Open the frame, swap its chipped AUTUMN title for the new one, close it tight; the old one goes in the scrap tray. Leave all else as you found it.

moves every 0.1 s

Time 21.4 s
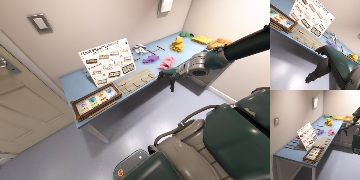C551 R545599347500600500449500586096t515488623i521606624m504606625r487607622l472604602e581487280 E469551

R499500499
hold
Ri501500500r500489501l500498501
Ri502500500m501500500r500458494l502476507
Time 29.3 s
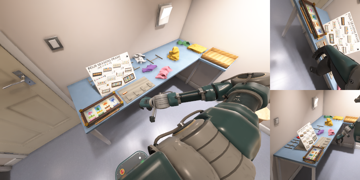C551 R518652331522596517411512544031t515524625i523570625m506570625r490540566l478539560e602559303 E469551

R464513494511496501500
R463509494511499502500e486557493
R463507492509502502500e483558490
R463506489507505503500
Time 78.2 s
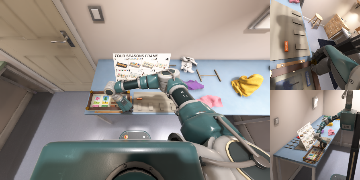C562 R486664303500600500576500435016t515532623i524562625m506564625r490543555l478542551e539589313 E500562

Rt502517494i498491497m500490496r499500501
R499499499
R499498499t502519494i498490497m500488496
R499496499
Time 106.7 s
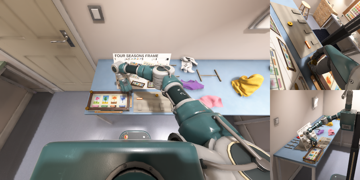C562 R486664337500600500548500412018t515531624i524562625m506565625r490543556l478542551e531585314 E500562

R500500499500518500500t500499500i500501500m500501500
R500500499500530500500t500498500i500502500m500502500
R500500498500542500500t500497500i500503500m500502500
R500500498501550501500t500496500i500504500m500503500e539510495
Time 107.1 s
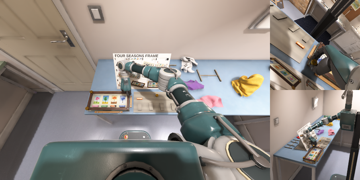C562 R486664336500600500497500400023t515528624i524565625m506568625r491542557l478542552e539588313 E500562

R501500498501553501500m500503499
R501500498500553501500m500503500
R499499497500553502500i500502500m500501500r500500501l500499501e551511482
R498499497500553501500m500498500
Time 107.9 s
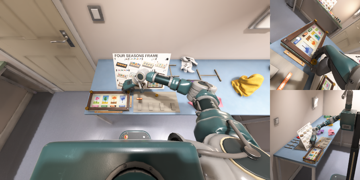C562 R486664336501600500400501492028t515526624i524568625m506569625r490542561l478541555e576595299 E500562

R498500498500540501500l501499503
R497500498500540501500r500500502
R497499498501540501500l500500502
R497499498501544500500l500500502
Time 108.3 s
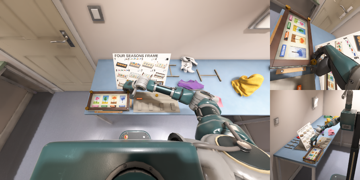C562 R486664336500600500418500557028t515525624i524568625m506569625r490542564l478539558e580603290 E500562

R497499499501549500500r500499501
R497499500501552500500
R498499501501554500500r500499501
R498500501500554500500r500499501e451530480
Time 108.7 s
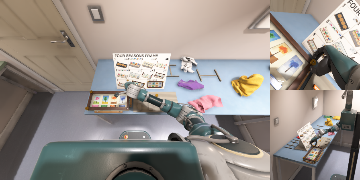C562 R485664336499600500482500598028t515525624i524568625m506569625r490541565l478539559e568619277 E500562

R498500500500552500500
R498500500500540499500r500499501
R498500499500526499500r500500501
R499500499500513499500
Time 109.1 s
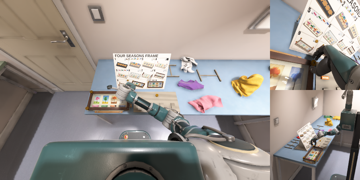C562 R485664336499600500533500594028t515525624i524568625m506569625r490540566l478539559e551627272 E500562

R499500498500505499500
hold
R499500499
R499500499500499499500t500502500i500499500m500498500
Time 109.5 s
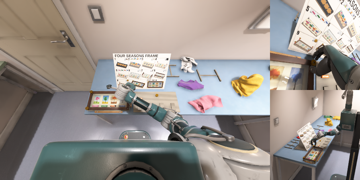C562 R485664336499600500535500594028t515525624i524568625m506569625r490540566l478539559e549627272 E500562

Rt500504500i500496500m500496500
R499500499500498500500m500496500
R499500499500496500500t500504500i500496500m500497500
R499499499500493500500t501505499i500499500m500498499r500500499e510497504
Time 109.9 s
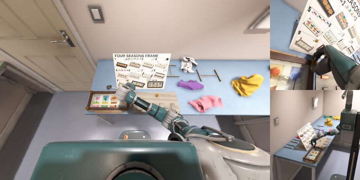C562 R485664336500600500530500595020t515529624i524564625m506565625r490540566l478539559e550627272 E500562

R500499499500483500500t501514497i499495499m500494498r500500497l501500498
R500500499500471499500t502522493i499491497m500490496
R500499499501460499500t501523492i499490497m499489496r500500497l501500497e543483511
R500499499501452500500i499490497m499488496r500500497
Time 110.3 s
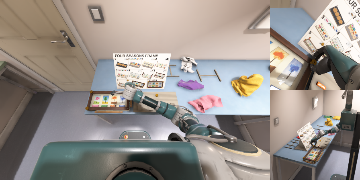C562 R485665336501600500483500599015t516532624i524562625m506563625r490540563l479539556e562622275 E500562

R501499499500448500500t500520493l500500498
R501500498500447500500t500518494i499492498m500490497r500500497l500500498
R501500498500450500500t499514495i499494498m500492497l500501498
R501500498500453500500t498509497i499497499m501494498r500501497l500501498
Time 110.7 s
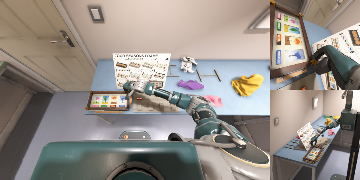C562 R485664336500600501420500560016t516532624i524562625m506564625r490540560l479540554e578608285 E500562

R501501498499455500500t498505498i499498499m501496498r500501497l500501498
R501501499499458499500t498504499i500499500m500496499l500501498
R501501500500459499500t499505499i500498500r500501498
R501501500500458500500t500510497i499495499m499492497
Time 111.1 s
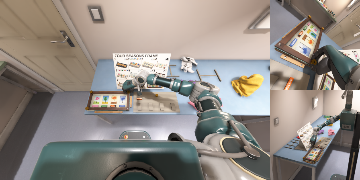C562 R486664336501600501400501501017t515531624i524563625m506564625r490541557l478541552e579595298 E500562

R501501500499457500500t500513496i499494498m500491496r500502499
R501501500499453499500t500511497m500492497
R501501501500449499500t499510497
R500501501500447499500t500511496m500491497l500501499
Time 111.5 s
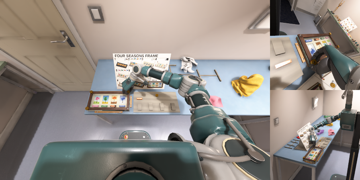C562 R486664336499600501424500435016t515532624i524562625m506564625r490543556l478541552e566593306 E500562

R500501501500447499500
R500501501500447498500t500513496
R500501501500447498500t500515495i499493498m500490496e447487514
R500501500500447498500t500516495m500489496
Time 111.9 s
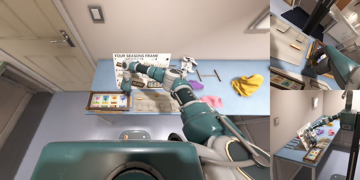C562 R486664337499600501493501400016t515532623i524562625m506564625r490543556l478542551e545589313 E500562

R499501500500447498500
R499501500500456498500
R500501500500470499500
R500501500500483499500m499490496
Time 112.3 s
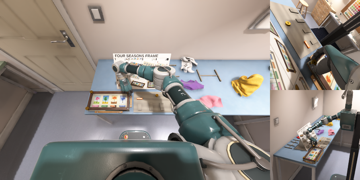C562 R486664337499600500547500412016t515532623i524561624m507564625r490543556l478542551e532586314 E500562

hold
hold
R500500499500500500500
hold
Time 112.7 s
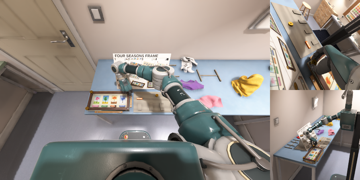C562 R486664337499600500549500413015t515532623i524561625m506564625r490543556l478542551e531586314 E500562

hold
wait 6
R500500499500502500500t500509497i499497499m500494498
R500501499501506500500t500502500i500499500m500499500
R500501499501514500500t500499500i500501500m500501500
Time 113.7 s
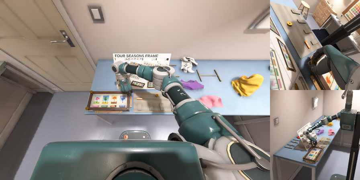C562 R486664337500600500546500411017t514531624i523562625m506564625r490543556l478542551e532586314 E500562

R500501499500524500500t500499500i500502500m500501500
R500501498500538500500t501498500i500503500m500502500
R500500498500548500500t501498500i500503500m500502500e535509495
R501499498500552501500t501498500
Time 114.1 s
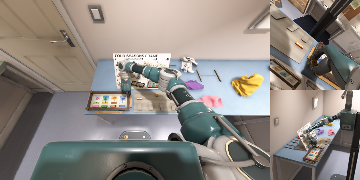C562 R486664336501600500495500400022t515529624i524565625m506567625r490543556l478542551e541589313 E500562

R500499498501553501500m500501500
R500499497501554501500t500498500i500501500r500499502l500499501e551511484
R499499497500554501500i500502500r500498502l501498502
R499499498500553502500r500498503l501499503
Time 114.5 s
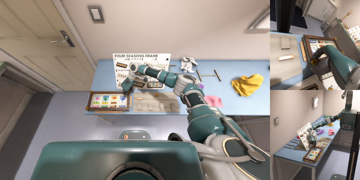C562 R486665336501600500424501434025t515527624i524566625m506569625r490542558l478541552e562594306 E500562

R498499498501552502500r500500502l500500501e544506477
R498499498501549501500l500500501
R497498498500545501500l500500501e526508479
R497499498500542501500
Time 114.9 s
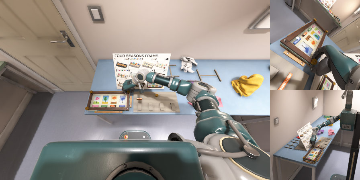C562 R486664336501600500400501494026t515526624i524567625m506569625r490542559l478541553e577597297 E500562

R497499498501540501500r500500501
R497499498501540501500t500499500r500500502l500500502
R497499498501543501500i500501500m500501500
R497499499501548501500r500500502
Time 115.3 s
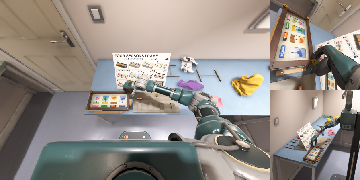C562 R485664335500600499420500560027t515526624i524568625m506568625r490542561l478541556e579606287 E500562

R498499500501551500500r499500502l500500502
R498499501501553500500
R498499501501554500500i500500501r500500502
R498499500500554499500t500499501l500500501e446526483
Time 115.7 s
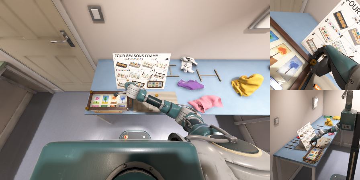C562 R485664336499600500485500599028t515525624i524568625m506569625r490542563l478541557e564622274 E500562

R498500500500544499500
R498500500501530499500r500499501
R499500499500517499500l501499501
R499499498r500499501l501498502
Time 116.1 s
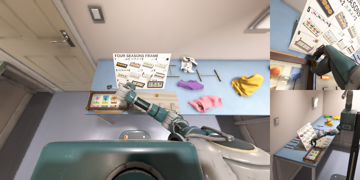C562 R485664336499600500534500594029t515524625i524568626m506569625r490541565l478540558e549627271 E500562

R499499499500501499500r500499501
hold
hold
hold
Rt500505500i500495500m500497501
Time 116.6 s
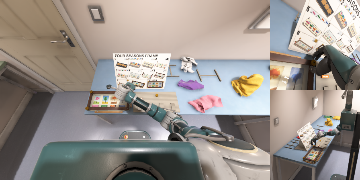C562 R485664336500600500535500594029t515525625i524568626m506569625r490540566l479539560e548627271 E500562

R499499499500499500500t500506500m500496501
R499499499500496500500m500495500
R500500499500492500500t501508498i500496499m500496498l500500499
R500500499501482499500t500501500i500500499m500498500
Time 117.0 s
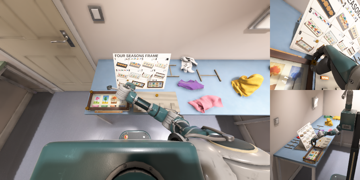C562 R485664336500600500529500596019t515530625i524563625m506564625r490540566l479539560e550627271 E500562

R500500499501472499500m500499500e532490508
R500500499500460500500i500501500
R500500498500451500500t499502499
R500500497500448500500l500500501
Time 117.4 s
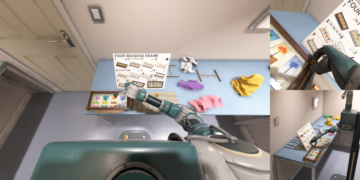C562 R485664336500600500464500593020t515530625i524564625m506564626r490540566l479539559e567620276 E500562

R500500497500447500500e540463528
R500500497500449500500m500498499
R500499498500451500500i500499500
R500500498499454500500
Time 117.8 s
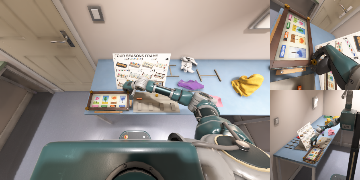C562 R485664335501600501410500544020t515530624i524564625m506565626r490540566l478539560e579604288 E500562

R501500499499458500500m500497499
R501500499499459500500t499501500
R501500499500458500500m501497499
R501500499500456500500i499498500
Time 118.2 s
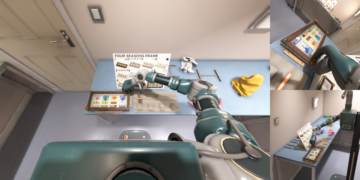C562 R486664336500600501401500483019t514530624i524564625m506565625r490540566l478539560e577594299 E500562

R501500499499453499500m501496499
R500500500499450499500m500496499
R500500500500448499500
R500500500500447499500m500496499e450489520
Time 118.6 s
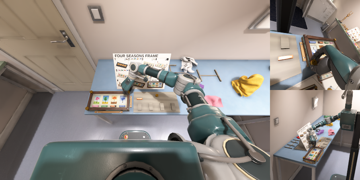C562 R486664336499600501440500420019t514529624i523564626m507564625r490540566l478539560e560593308 E500562

R500500500500447499500m500496499
R500500501500447499500t501502499
R500500501501448499500t501503499e452488509
R500500500501449499500
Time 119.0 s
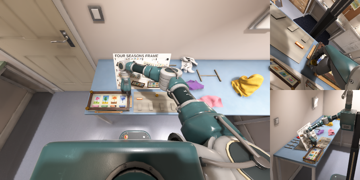C562 R486664336499600500515501401019t515529624i523563626m506563625r490540566l478539560e540588314 E500562

R500500500500458499500t501503500i500498499
R500500500500471499500
R500500500501485499500
R500500500501495499500i500499500
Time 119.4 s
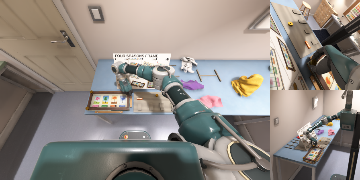C562 R486664337500600500550500413019t515529625i524563625m506563625r490540566l478539560e531586314 E500562

Rt501504499m500498499
hold
Rt501503499i500500499m500499499
R500500499500502500500t501498499i500505499m500504499
R500500498500504500500t501497499i500506499m500504499
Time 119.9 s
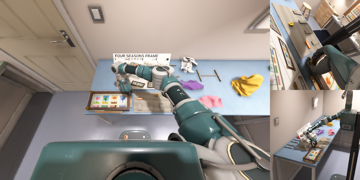C562 R486664337500600500550500413020t515529624i524565625m506565625r490540566l478539560e531586314 E500562

R500500498500513501500t501496499i500505500m500504499
R499500498500523501500t500497501i500502501m500503501e511502500
R499500498500536501500t499498501i500500501
R500499498500547500500
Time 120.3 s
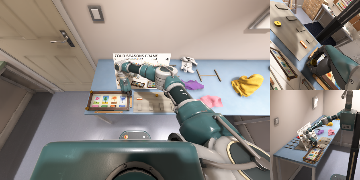C562 R486664336500600500518500402029t516525624i524569625m506569625r490540566l478539560e536587314 E500562

R501500497500552501500e543511493
R500500497500553501500
R499499498500554501500m500499500
R499499498500554501500e552510482
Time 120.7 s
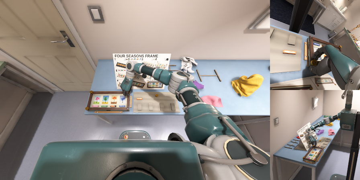C562 R486665336501600500443501418029t515525624i524569625m506569625r490540566l478539560e556592309 E500562

R499499498501554501500
R498499498501553502500
R497498498500549502500
R498499498500544502500
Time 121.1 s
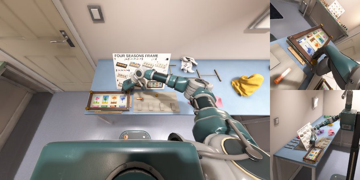C562 R486664336501600500402501481029t515525624i524569625m506569625r490540566l478539560e574594301 E500562

R498499498501540501500
R497499497501539501500
R497499497500539501500e507521477
R497499498500542501500
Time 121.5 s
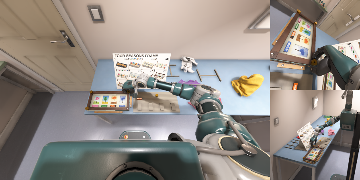C562 R485664335500600500408501540029t515525624i524569625m506569625r490540566l478539560e580599293 E500562

R497499499501546501500
R498499500501550501500
R499499501501553500500
R498499501500554500500e457534477
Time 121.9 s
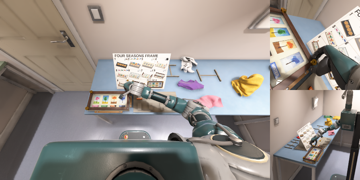C562 R485664336499600500458500591029t515525624i524569625m506569625r490540566l478539560e572616280 E500562

R498499501500554500500
R499500500500549499500
R499500499500537499500e460513493
R499500499500523499500
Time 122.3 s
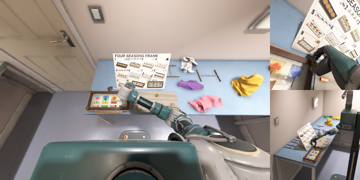C562 R485664336499600500521500598029t515525624i524569625m506569625r490540566l478539560e553625274 E500562

R500500499500510499500
hold
R499500498500500499500
hold
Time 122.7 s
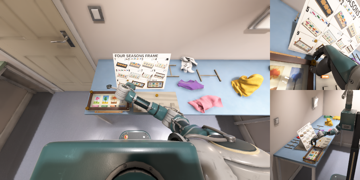C562 R485664336499600500535500594029t515525624i524569625m506569625r490540566l478539560e550626274 E500562

Rt500505500i500495500m500495500
hold
R499500500500498500500t500502500i500499500m500499500
R499500499500495500500t501509498i499496499m500496499r500500499l501501499
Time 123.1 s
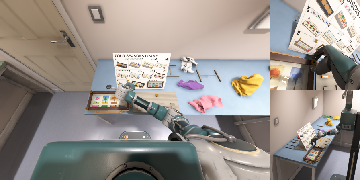C562 R485664336500600500534500594021t515529625i524565626m506565625r490540566l478539560e550626274 E500562

R499500499500490500500t501516495i499493498m500493497r500500497l501500497
R499499499501479499500t501512497i499494499m500494498l501500497
R500499499501468499500t501512497i500495499m500494498r500500497l501500497e535488509
R500500499500457500500t501514496i499494498m499493497r500500497l501500497
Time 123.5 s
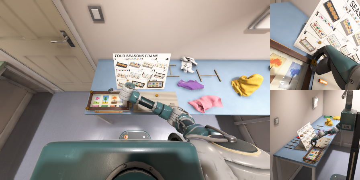C562 R485664336501600501504499600018t516531624i523564625m506564625r490540563l479539557e560623276 E500562

R499500498500450500500t500515495i499493498r500500497
R499499498500448500500t500517495i499492498m500492497r500500497l500500498
R499500498500448500500t500517494i499491497m500491497r500500497l500500498e535461528
R499500498500450500500l500500498
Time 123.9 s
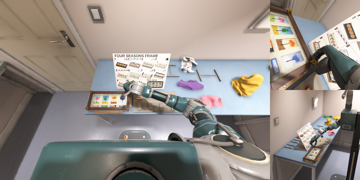C562 R485664336501600501434500575016t516532624i524562625m506564625r491540559l479539554e577610284 E500562

R499500498499454500500t499515495i499493498m500492497r500501498l500501498
R499500498499458500500t499513496i499495498m501493497
R500501498500460500500i499496499
R500501499500460500500t500512497m501494498r499501499l500501499e489484520
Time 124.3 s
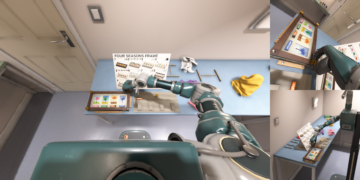C562 R485664336500600501402500520016t515532624i524562625m506564625r491540557l479540552e579594297 E500562

R500501499499459499500m500493498
R499501498499458499500i499495499r499501499l500501499
R499501499499455499500t499511497m500494498r500502499
R500501499499450499500t499510497i499497499m500495498
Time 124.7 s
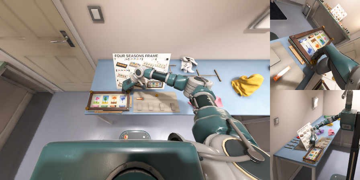C562 R486664336500600501409501458016t516531624i524562625m506563625r490542556l478541551e569592305 E500562

R499502499500447499500t499507498i499498499m500497499
R499502499500447499500t498505498i499499499
R499501499500447499500t498506498r500500501l500500501e447490516
R499502499500447498500t498510497i499496499m500495499
